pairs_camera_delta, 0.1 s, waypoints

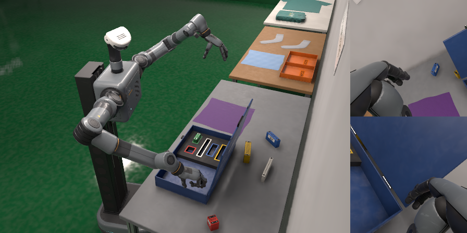R 86 323 1410, 12 79 60, 99 -11 -5, 61, tips 17 8 124, 27 86 125, 6 86 125, -13 40 67. L 229 -342 1718, 2 81 59, -98 -10 17, 96, tips 17 13 122, 29 -106 123, 6 -107 125, -18 -107 121. Base. Camera 1237, -2 -81 -59

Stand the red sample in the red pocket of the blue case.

R: position x=-18 y=+51 z=-58 rotation rx=-0.1 ry=-1.4 rz=-0.9 grip=+1 thumb thumb_x=+0 thumb_y=+0 thumb_z=+0 index index_x=+0 index_y=+0 index_z=+0 middle middle_x=+0 middle_y=+0 middle_z=+0 ring ring_x=+0 ring_y=+0 ring_z=+0 | L: position x=+0 y=+0 z=+0 | base forward=+0 left=+0 turn_left=+0.0
